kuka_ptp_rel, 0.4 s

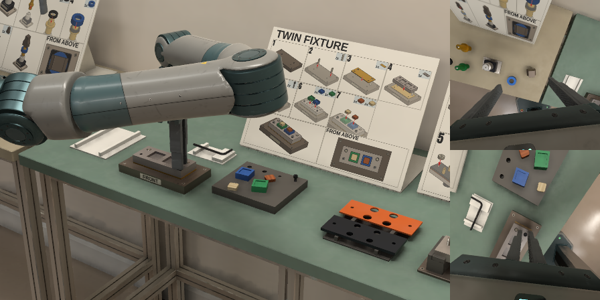R joints 28 103 -28 139 98 -82 137, 331 -462 56, 0 0 -100, -100 9 0, 17. L joints 114 11 -90 64 -70 104 -125, 672 37 284, 0 0 -100, 0 -100 0, 128. Torso joints 580. Camera -1098 -820 817, 88 16 -45, 17 -98 -1

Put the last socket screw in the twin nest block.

R: PTP_REL {A1 5.40, A2 4.67, A3 -5.71, A4 -6.09, A5 3.51, A6 0.83, A7 -35.58}
R: GRIP(21.7)
L: PTP_REL {A1 0.04, A2 -0.05, A3 0.01, A4 -0.07, A5 0.01, A6 0.04, A7 -0.01}
